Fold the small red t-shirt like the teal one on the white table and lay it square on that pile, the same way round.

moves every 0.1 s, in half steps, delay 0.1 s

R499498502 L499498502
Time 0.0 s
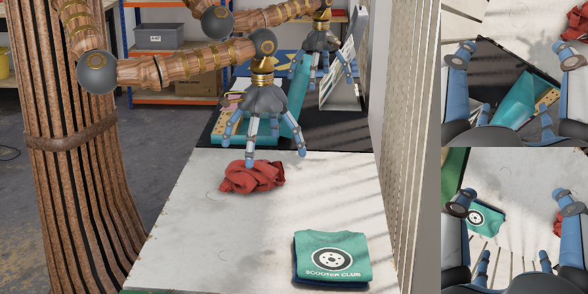C522 R522647623500600500539500592195t500390679i609500679m500609679r391500679e420585601 L585645777500600500462500408195t500610679i610500679m500390679r390500679e492582729

Ri503500499r497500499
R498498503i513500494r487500494
Ri523500489r477500489
Ri526500486r474500486
Ri522500486r478500486
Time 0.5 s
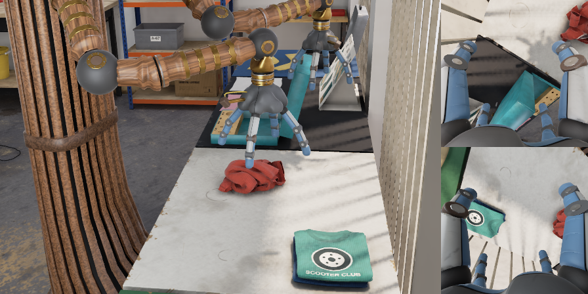C522 R522647623500600500539500592195t500390679i630500670m500609679r370500670e420585601 L585645777500600500462500408195t500610679i610500679m500390679r390500679e492582729

Ri516500488r484500488
hold
hold
hold
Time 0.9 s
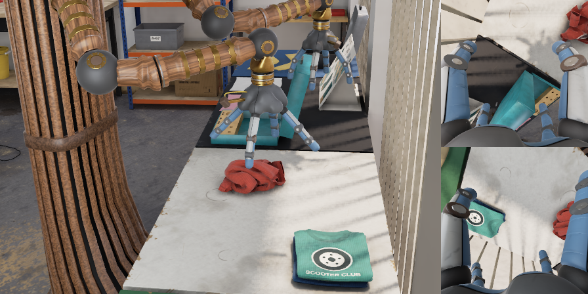C522 R522647623500600500539500592195t500390679i646500658m500609679r354500658e420585601 L585645777500600500462500408195t500610679i610500679m500390679r390500679e492582729

Li503500499r497500499
Li513500495r487500495
Li523500489r477500489
Li529500483r471500483
Li523500484r477500484
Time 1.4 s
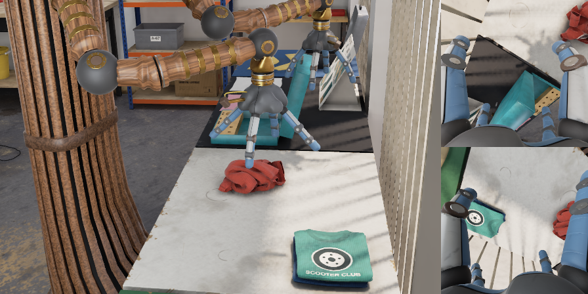C522 R522647623500600500539500592195t500390679i646500657m500609679r354500657e420585601 L585645777500600500462500408195t500610679i631500669m500390679r369500669e492582729

Li514500489r486500489
Li507500494r493500494
hold
Rt500501500 Lt500499500m500501500
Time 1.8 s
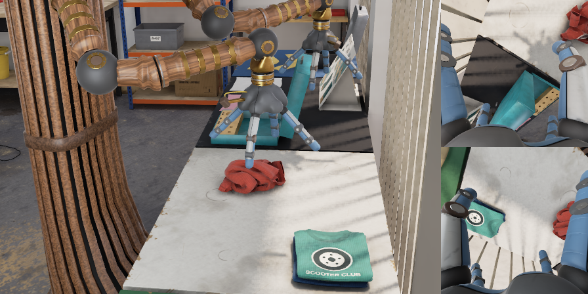C522 R522647623500600500539500592195t500390679i646500657m500609679r354500657e420585601 L585645777500600500462500408195t500610679i645500658m500390679r355500658e492582729

R498500503t500506500m500494500 L494500501500504500500t500494500i501500499m500506500
R498502503t500512500m500489500 L488500499500512500500t500489500m500512500
R498506506t500511500m500489500 L483500496500520500500t500489500m500512500
R500508507t500509500m500489500 L478502493500528500500t500491500m500511500
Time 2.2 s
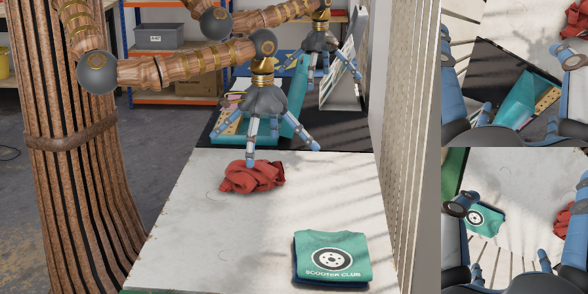C522 R523648624500600500539500592179t500401679i646500657m500599679r354500657e420585602 L583645776500600500454500411178t500599679i646500657m500401679r354500658e490584729

R501510510t500506500m500489500 L477502492500534500500t500494500m500511500
R501512510t500505500m500489500 L476502493500534500500t500495500m500511500
R501512510t500505500m500489500 L476502493499534502500t500495500m500511500
R500510507t500507500m500490500 L476504493499534502500t500493500m500511500
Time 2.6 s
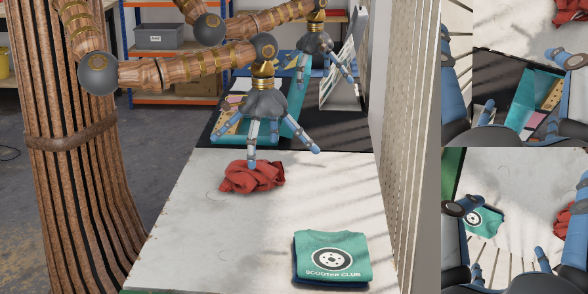C522 R523651625500600500539500592158t500409679i646500657m500587679r354500657e421586603 L578646774500600501433500426158t500592679i646500657m500414679r354500658e484589730

R500510507t500507500m500496500 L476502493498534499500t500492500m500511500
R502510508t500508500m500496500 L476502493498534499500t500492500m500511500
R501510510t500499500m500499500 L475502490499534502500t500492500m500512500e483514503
R500510507t500505500i498500502m500484499r502500502 L474502492499532502500t500492500m500512500
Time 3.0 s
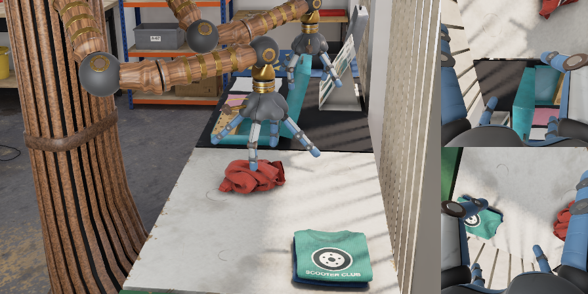C522 R523654627500600500539500592145t500416679i646500657m500581679r354500657e421587604 L573647772500600500416500446135t500582679i646500657m500427679r354500658e478594731

R500512507t500499500i499500500m500499500r501500500 L477502492500532500500t500492500m500512500
R499512509t500505500 L476504493500534500500t500492500m500512500
R501510510i502500498m500507500r498500498 L474502492499534502500t500492500m500512500
R501510510 L476502493499534502500t500490500m500512500
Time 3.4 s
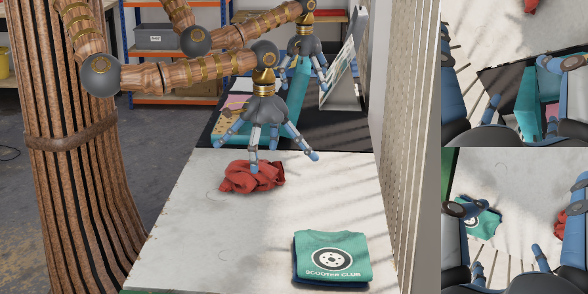C522 R524657628500600500539500592140t500419679i641500662m500579679r359500662e422588605 L568647769500600500405500470111t500572679i646500657m500441679r354500658e472599733

R501510510i505500496r495500496 L476502493500534500500t500489500m500513500
R501512510i504500496r496500496 L477504492500532500500t500488500m500513500
R500512507i502500498r498500498 L477502492500532500500t500488500m500512500e482514509
R500510507 L474502492499534502500t500487500m500506500
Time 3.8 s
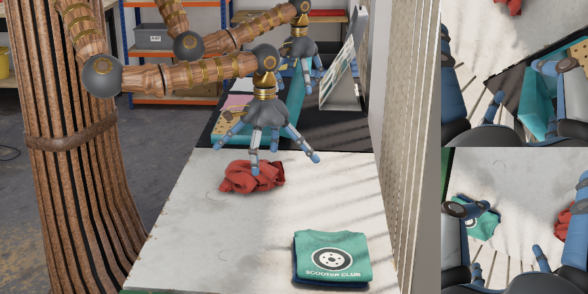C522 R524659630500600500539500592140t500420679i646500658m500580679r354500658e422589606 L563648767500600500400500495082t500558679i646500657m500456679r354500658e466604737

R500510507 L474502492499534502500t500487500m500504500
R501510510 L476502493500534500500t500487500
R501510510500498500500 L477504492500534500500t500496499i499500501m500508498
R501510510 L476502493499534502500t500487494i495500505m500521491r505499505
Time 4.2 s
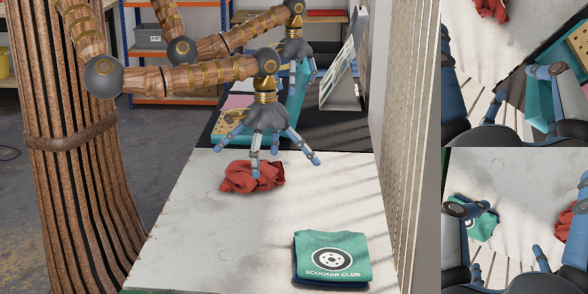C522 R525662631500600500538500592140t500420679i646500658m500580679r354500658e423590608 L557649765500600501403500523061t500543679i646500658m500463678r353504657e461609741

R500510507 L480502491499530502500t500479490i492500506m500533483r507497506
R501508506 L487502491499526502500t500482492i492500506m500524487r507495506
R501504503 L496502492499520502500t500506505i504500497m500483507r498496498
Lm500473513r494495495
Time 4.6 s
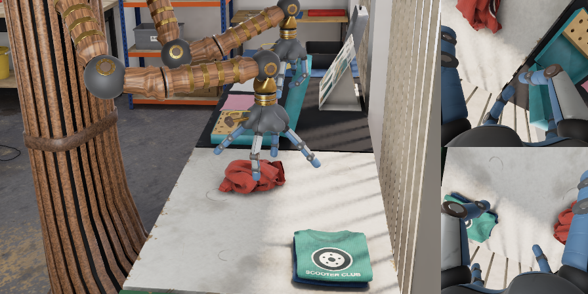C522 R525664632500600500538500593140t500420679i646500658m500580679r354500658e423590609 L554649764500600501406500535022t500527672i639500663m500486667r359507662e457611745

Lr493491494
Lr494489495
L504498498500508500500r494488495
Lr494489495
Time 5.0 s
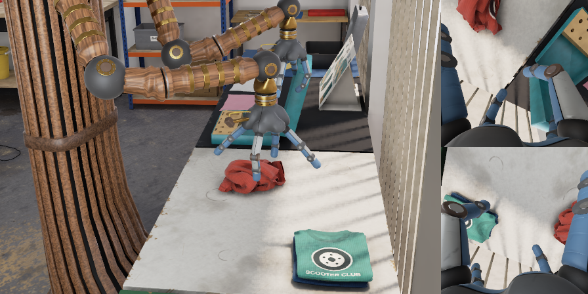C522 R525664632500600500538500592140t500420679i646500658m500580679r354500658e423590609 L554649764500600500406500535058t500539680i646500658m500461679r355505658e457611745

R498498503
R497498505 Lr495490495
Lr494490494
L504496498
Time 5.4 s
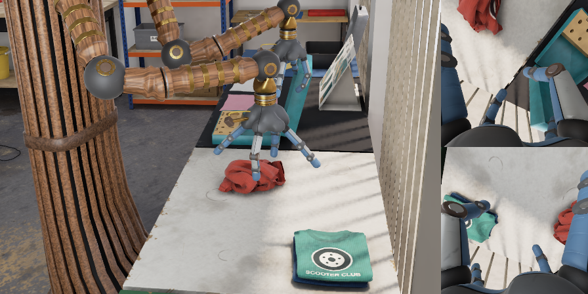C522 R525664633500600500538500592140t500420679i646500658m500580679r354500658e423591609 L554649764500600499406500535059t500539679i646500658m500461679r353501657e457611745

Lr494491494
hold
hold
Lr498494497
L500494500r498494498
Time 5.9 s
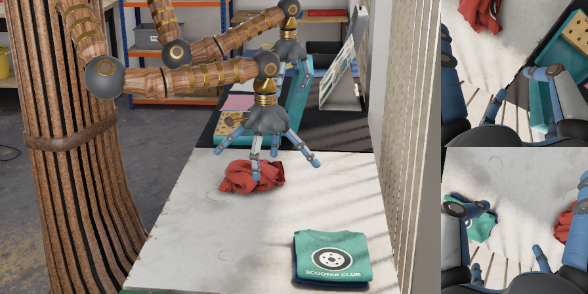C522 R525664632500600500538500592140t500420679i646500658m500580679r354500658e423591609 L554649764499600499406500535059t500539679i646500658m500461679r352498656e457611745

R499498502 L491490503501508496500r498494498
L478486507500508493500r498495498e476510510
L461480512499506490500r499497498e461518519
L451478513498504489500r498498498e449522526
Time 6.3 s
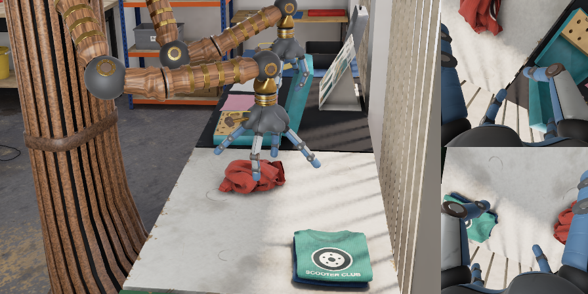C522 R525664632500600501538500592140t500420679i646500658m500580679r354500658e423590609 L551647764503600498407503537059t500539679i646500658m500461679r352494656e451614748

L448484501497502491500r501505501
L454492486496500492500r502506502
L462498474496500492500r503506503e453520541
L468502469496500492500e458514530
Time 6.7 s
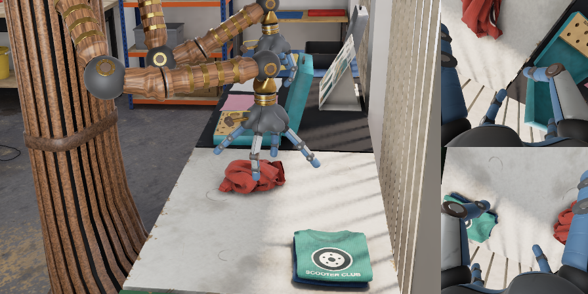C522 R525664632500600501538500592140t500420679i646500658m500580679r354500658e423590609 L542644762511599496408512538059t500539679i646500658m500461679r353498657e438619756

L470504465497500493500e456498487
L468506462494500494500e448482445
L463506458496500492500e444480443
L461504454496500492500e439478444
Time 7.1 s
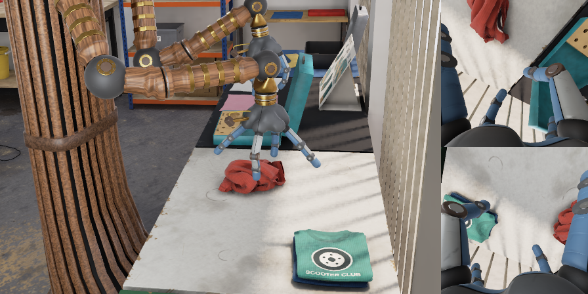C522 R525664633500600500538500592140t500420679i646500658m500580679r354500658e423590609 L536646754517598492409519538059t500539679i646500658m500461679r354500657e426617749

L461504457496500492500e437466429
L469504467497498493500e448460427
L478504478499500494500e465466440
L490500491e485480468
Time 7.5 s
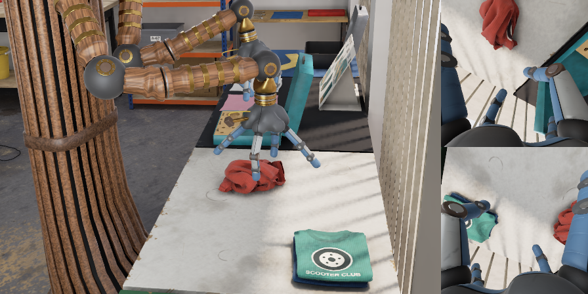C522 R525664632500600501538499592140t500420679i646500658m500580679r354500658e423590609 L529646745523597490411525537059t500539679i646500658m500461679r354500657e414610735

hold
hold
L499500504
hold
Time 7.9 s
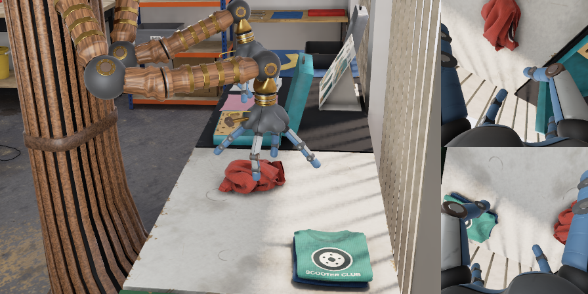C522 R525664632500600501538500592140t500420679i646500658m500580679r354500658e423590609 L528647744524597490411526537059t500539679i646500658m500461679r354500657e413609734

hold
L496498502
hold
hold
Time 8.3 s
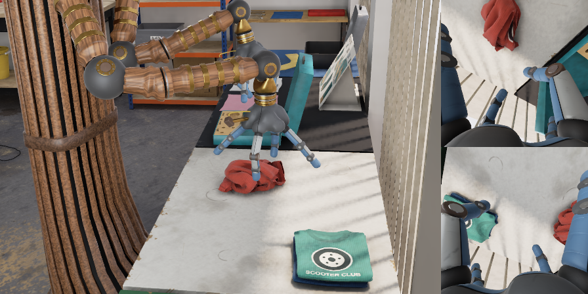C522 R525664632500600501538500592140t500420679i646500658m500580679r354500658e423590609 L528646744524597490411526537059t500539679i646500658m500461679r354500657e413609734

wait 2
L499498502
L500498500500502500500
L502500497500504500500
L504500493500504500500
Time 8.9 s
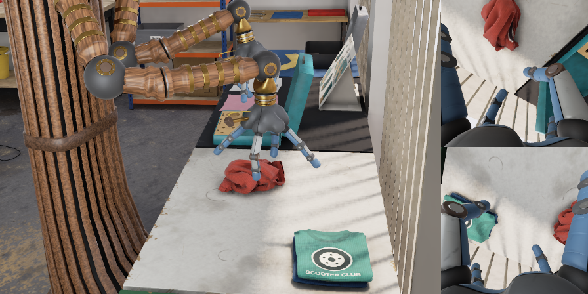C522 R525664632500600501538500592140t500420679i646500658m500580679r354500658e423590609 L528646744524597490411526539059t500539679i646500658m500461679r354500657e413609734

L505500489500506500500
L506500487497508501500e514502497
L506500484497510501500e517502497
L507500483500512500500e517502500
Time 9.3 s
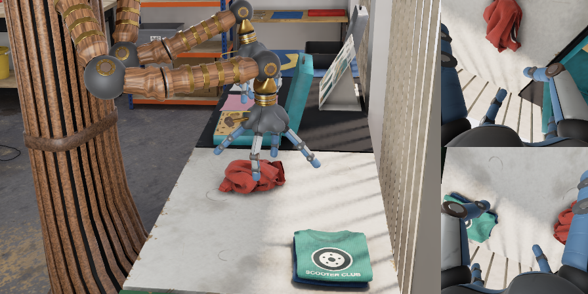C522 R525664632500600501538500592140t500420679i646500658m500580679r354500658e423590609 L530647740523597488414526543059t500539679i646500658m500461679r354500657e415609734

L509500480500514500500e518502502
L510498478498514499500e519502503
L510500478498516499500e521504502
L510502475500518500500
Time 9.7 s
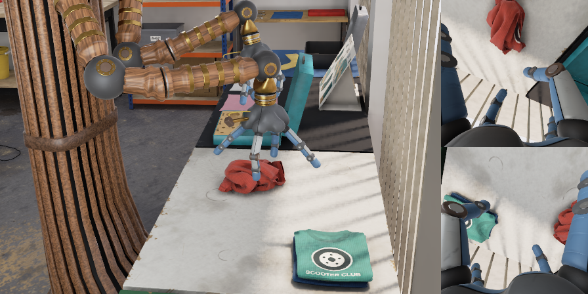C522 R525664632500600501538500592140t500420679i646500658m500580679r354500658e423590609 L532647735521597485419526553059t500539679i646500658m500461679r354500657e419610734

L509502472500518500500
L510502471499520502500
L510502471499522502500
L508504470500522500500
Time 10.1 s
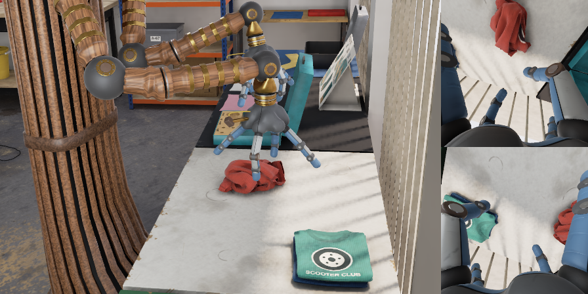C522 R525664632500600500538500592140t500420679i646500658m500580679r354500658e423590609 L535647728517597483428524565059t500539679i646500658m500461679r354500657e423611736

L507504468500524500500
L505506467502526501500
L504508469502528501500
L501510469501528503500
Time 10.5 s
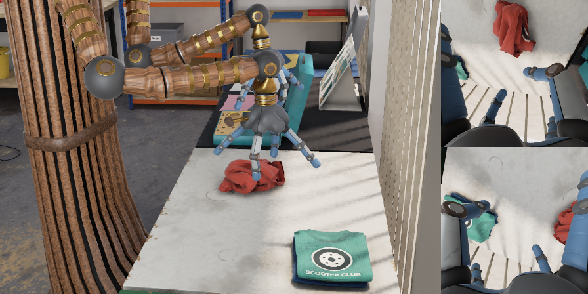C522 R525664632500600500538500592140t500420679i646500658m500580679r354500658e423591609 L536649720513597482442522578059t500539679i646500658m500461679r354500657e428612738

L500510471502530504500e529504510
L498512470502532504500e530506516
L495518472502532504500e529506515
L491520474502532504500e525506512
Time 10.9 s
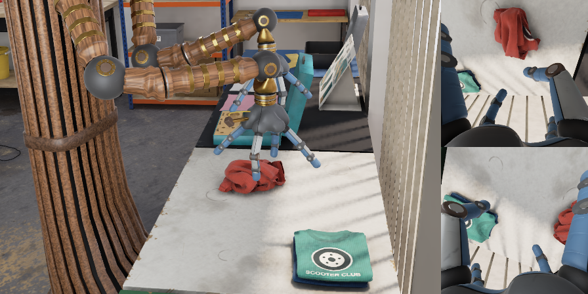C522 R525664632500600500538500592140t500420679i646500658m500580679r354500658e423590609 L536652713505598482461518590059t500539679i646500658m500461679r354500657e434614741

L487522477504534505500e526504515
L483526482504534508500e528504516
L481528485504534508500e526504515
L480530487504534508500e525506517
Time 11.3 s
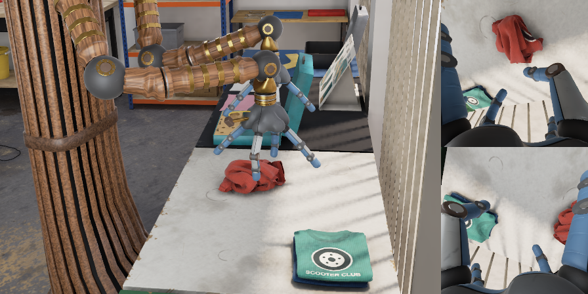C522 R525664632500600501538500592140t500420679i646500658m500580679r354500658e423590609 L533658708496599486485513598059t500539679i646500658m500461679r354500657e438615745

L481526489506528509500e525504517
L484520494506520506500e523502516
L493512496505510503500e523502516
L498504496504500501500e524502514
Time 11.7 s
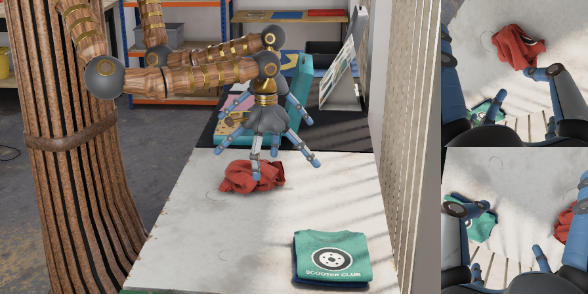C522 R525664632500600501538500592140t500420679i646500658m500580679r354500658e423590609 L530663706489599492500508600059t500539679i646500658m500461679r354500657e443616750

L502498497503492499500e523502513
L502498497503488499500e523502513
L502498497506488499500e522502515
L499500497506488499500e522502515
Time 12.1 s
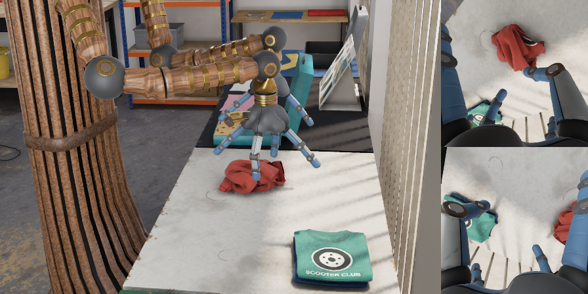C522 R525664632500600501538500592140t500420679i646500658m500580679r354500658e423590609 L530663705490599496493504600059t500539679i646500658m500461679r354500657e447617754

L496504499506486499500e518502517
L493508503504486501500e517502518
L489510502504488501500e515502517
L486512503506488502500e514502519
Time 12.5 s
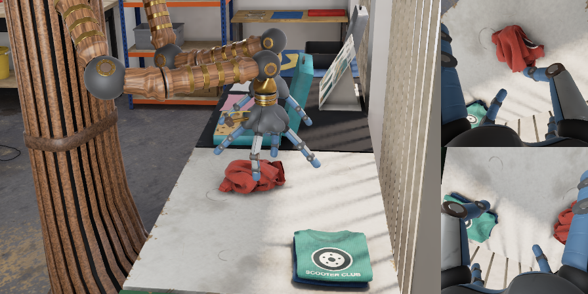C522 R525664632500600501538500592140t500420679i646500658m500580679r354500658e423590609 L529665704490599500482498598059t500539679i646500658m500461679r354500657e449618759

L482514505506486502500e511502519
L479518505506486502500e508504520
L475520505508488503500e508504520
L471522507508486503500e507504519
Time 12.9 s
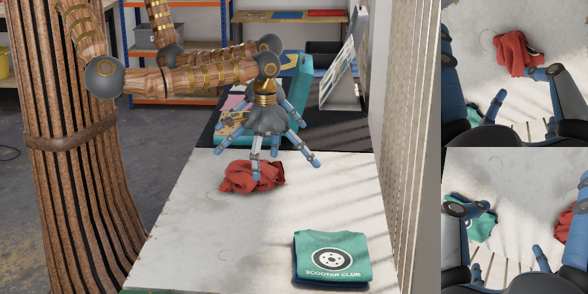C522 R525664632500600501538500592140t500420679i646500658m500580679r354500658e423591609 L524669705488599505472492596059t500539679i646500658m500461679r354500657e451619764

L467524509508486503500e504502519
L463526509509486504500e504502519
L460528509509486504500e502504518
L457528510509488504500e499504519
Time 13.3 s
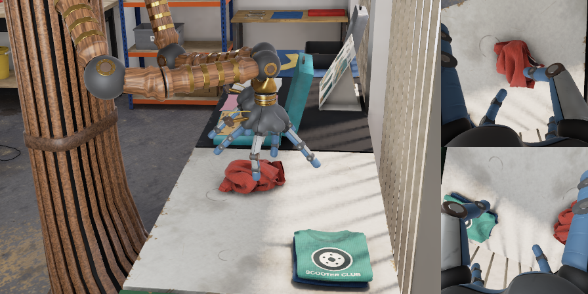C522 R525664632500600501538500592140t500420679i646500658m500580679r354500658e423590609 L517675706485598510463485592059t500539679i646500658m500461679r354500657e450620769

L458524505507490504500e502502516
L469512496503496502500e509500508
L490494483500506500500e521496502
L510474471494518498500e537492496
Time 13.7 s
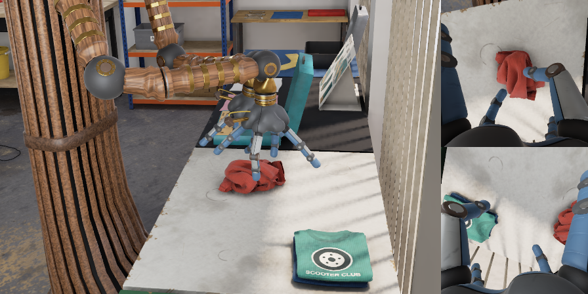C522 R525664632500600501538500592140t500420679i646500658m500580679r354500658e423590609 L511677705484598513461482590059t500539679i646500658m500461679r354500657e451621772

L529458464491528496500e546488492
L538452465490532493500e552484494
L539452471491534492500e554482498
L536456479494534491500e554484502
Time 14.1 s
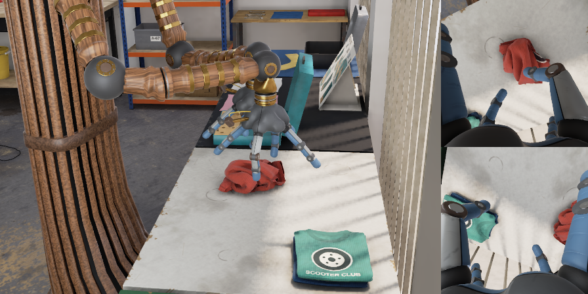C522 R525664632500600501538500592140t500420679i646500658m500580679r354500658e423590609 L518668697491599510482489598059t500539679i646500658m500461679r354500657e461618771

L533462486497536491500e554482505
L531468490500542493500e555480508
L526478491502550497500e558478507
L517492490506558499500e559476506
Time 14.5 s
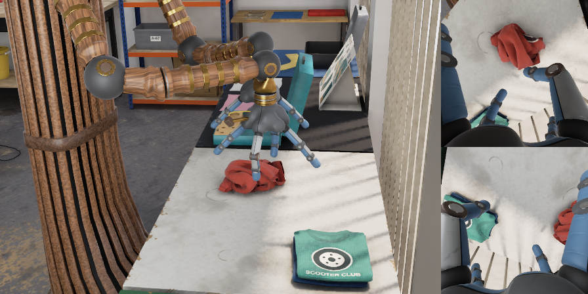C522 R525664632500600500538500592140t500420679i646500658m500580679r354500658e423590609 L526662694500599511514489598059t500539679i646500658m500461679r354500657e472614773

L513500492509564501500e557474505
L514498497509564501500e556472506
L515494503505560503500e555472518
L513488509499550504500e551474527
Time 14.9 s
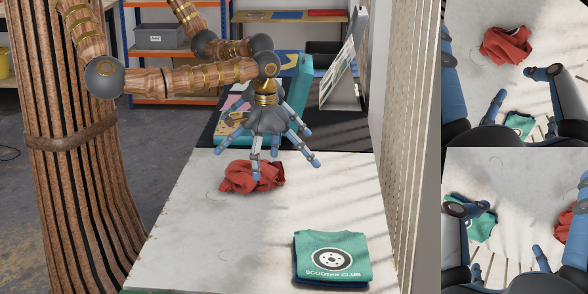C522 R525664632500600501538500592140t500420679i646500658m500580679r354500658e423590609 L529661692506599516558484580059t500539679i646500658m500461679r354500657e483609776

L512484515497540505500e546476536
L507482519495536504500e539478538
L502486523494532506500e535480541
L498490525496530507500e533480541
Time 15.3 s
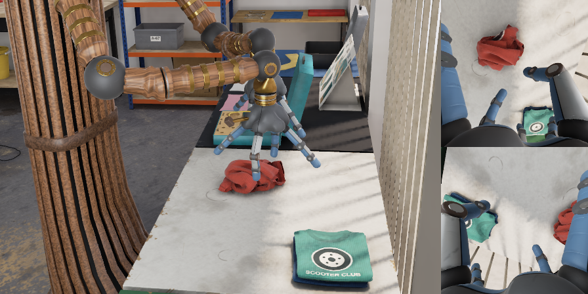C522 R525664632500600501538500592140t500420679i646500658m500580679r354500658e423590609 L531658696507599511579488560059t500540679i646500658m500461679r354500657e491605785

L494494530497528508500e531478543
L491496535499528509500e529478543
L489500538499526509500e523480544
L489504541500520507500e519482544
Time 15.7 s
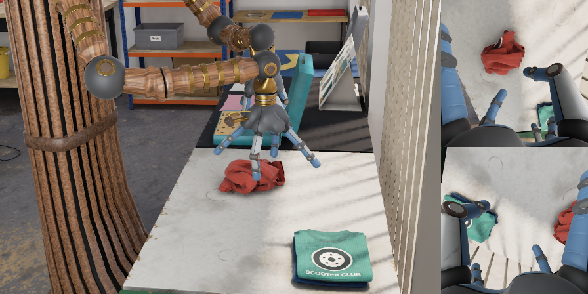C522 R525664632500600501538500592140t500420679i646500658m500580679r354500658e423590609 L529658702504600509591493541059t500540679i646500658m500461679r354500657e496601796

L488508543500514507500e514484543
L493512543498506506500e510488543
L497516544498496503500e505490542
L501516544499488502500e500494539
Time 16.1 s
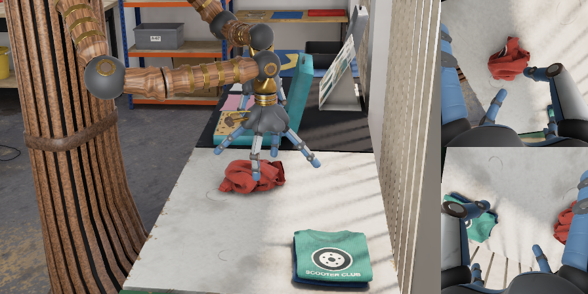C522 R525664633500600501538500592140t500420679i646500658m500580679r354500658e423590609 L528661712501600507593496537059t500540679i646500658m500461679r354500657e497599806

L504516541499480502500e497496534
L505518539497476501500e493498532
L506518538498476499500e490498532
L506518538498476499500e490498529
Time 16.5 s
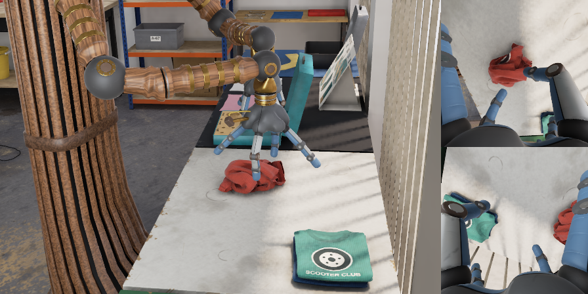C522 R525664633500600500538500592140t500420679i646500658m500580679r354500658e423590609 L529665720500600506586497551059t500540679i646500658m500461679r354500657e495598815

L505516535498476499500e491500528
L504516534498476499500e490500525
L502514533498478499500e489500524
L502514530498480499500e489498524
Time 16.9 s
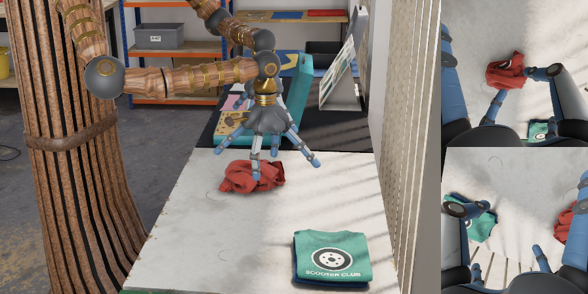C522 R525664633500600500538500592140t500420679i646500658m500580679r354500658e423590609 L530669727500600504575497566059t500540679i646500658m500461679r354500657e492599822

L501512527498480499500e491500520
L499512526498480499500e489500519
L498512525498482499500e490500518
L498512525498484499500e492498516
